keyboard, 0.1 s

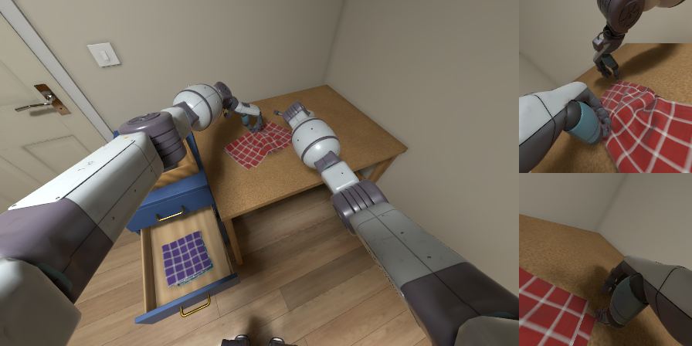R 230 663 807, 13 98 15, 62 -20 75, 37, tips 22 29 153, 30 87 155, 6 87 154. L -28 643 796, 13 99 5, -93 14 -35, 0, tips 21 -53 151, 30 -69 154, 6 -66 153. Base. Head 3 52. Camera 1493, 0 78 62, 100 0 0

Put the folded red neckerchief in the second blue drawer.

R> a3 r6 s4 k1 e1 j1
